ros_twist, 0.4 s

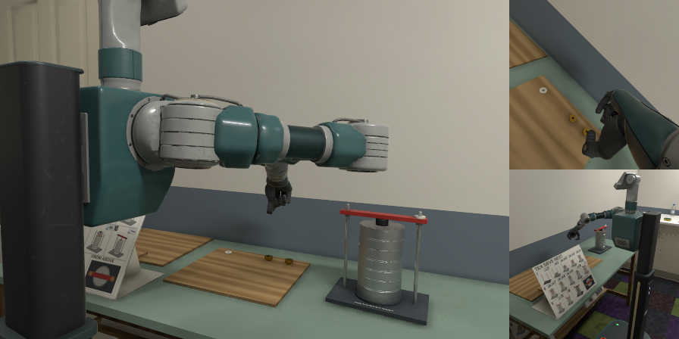R 576 -25 174, -5 3 -100, 93 36 -4, 22, tips 17 21 106, 17 72 107, 6 44 74, -10 40 66, -22 39 59. Base. Camera -368 -553 416, 84 53 -10, 53 -85 2

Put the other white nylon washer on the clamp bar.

twist: {linear: {x: 0.017, y: 0.198, z: -0.132}, angular: {x: -0.01, y: -0.05, z: 0.13}}
gripper: {position: 0.022}
thumb: {thumb_x: 0.000, thumb_y: 0.000, thumb_z: 0.000}
index: {index_x: 0.000, index_y: 0.000, index_z: 0.000}
middle: {middle_x: 0.000, middle_y: 0.000, middle_z: 0.000}
ring: {ring_x: 0.000, ring_y: 0.000, ring_z: 0.000}
little: {little_x: 0.000, little_y: 0.000, little_z: 0.000}
cmd_vel: {linear: {x: 0.000, y: 0.000}, angular: {z: 0.000}}
